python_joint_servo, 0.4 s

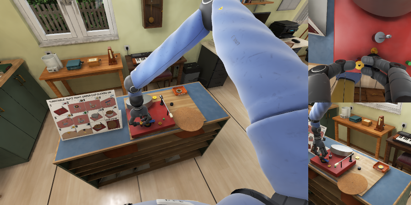R joints 106 8 -133 110 -49 1 -97, 645 19 950, 3 -4 -100, 25 -97 4, 12, tips 0 -21 158, 15 13 160, -15 14 160. Torso joints 864. Base. Head -7 46. Camera 139 -13 1681, 69 -8 -72, -12 -99 0
arm.servo_j([1.848, 0.132, -2.316, 1.920, -0.864, 0.010, -1.701])
arm.gripper.move(0.012)
arm.move_thumb(0.000, -0.021, 0.158)
arm.move_index(0.015, 0.013, 0.160)
arm.move_middle(-0.015, 0.014, 0.160)
torso.move(0.864)
base.move(0.000, 0.000, 0.000)
head.move(-0.118, 0.799)

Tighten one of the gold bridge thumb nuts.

arm.servo_j([1.786, 0.182, -2.228, 1.914, -0.964, -0.027, -1.005])
arm.gripper.move(0.000)
arm.move_thumb(0.000, -0.009, 0.152)
arm.move_index(0.015, 0.002, 0.154)
arm.move_middle(-0.015, 0.002, 0.154)
torso.move(0.865)
